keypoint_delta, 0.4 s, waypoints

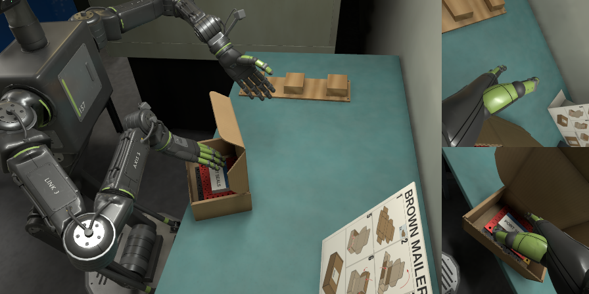R -183 739 684, -14 99 -2, 95 14 28, 73, tips 72 61 99, 27 144 97, 5 153 101, -18 145 97, -38 123 85. L 26 607 848, 23 34 -91, -58 -70 -41, 73, tips 76 -60 97, 27 -144 97, 4 -153 102, -17 -145 97, -38 -124 85. Base. Camera 1690, -8 69 72, 99 11 0

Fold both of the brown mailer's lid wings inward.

R532540513500499492508499499t501499501i499499501m500501499r500501499l500500500 L501500500502503503497496499t500498498m500500500r501499500l500500500 B500500500
